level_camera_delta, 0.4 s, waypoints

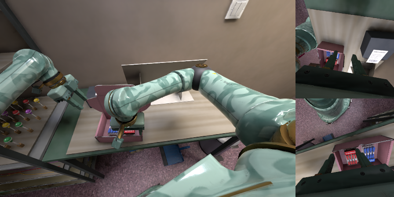R -68 428 205, -1 100 8, -100 0 -4, 64. L -303 382 326, 32 95 0, -2 0 100, 44. Base. Head -27 47. Camera 540, 0 73 68, 100 0 0

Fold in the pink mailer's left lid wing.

R500500500500500500480 L500500500501501500500 B500500500 E501500
